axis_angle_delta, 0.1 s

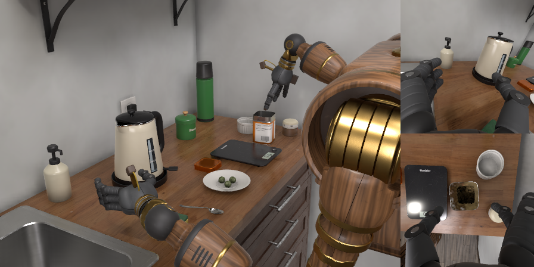R 587 -631 162, 34 4 -94, 11 -99 0, 94, tips 0 -57 145, 23 101 131, 0 55 147, -23 101 131. L 678 120 137, 89 -46 0, -46 -88 12, 97, tips 0 59 145, 23 -57 147, 0 -57 147, -23 -57 147. Camera -40 875 644, 50 -79 -35, -85 -52 -3

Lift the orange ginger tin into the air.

right position: 0.2 0.2 -0.6; rotation: 0.03 0.03 -1.00 0.5; gripper: 9.4; thumb: 0.0 0.0 0.0; index: 0.0 0.2 -0.2; middle: 0.0 0.0 0.0; ring: 0.0 0.2 -0.2
left position: 0.0 0.0 0.0; gripper: 9.8; thumb: 0.0 0.0 0.0; index: 0.0 0.0 0.0; middle: 0.0 0.0 0.0; ring: 0.0 0.0 0.0
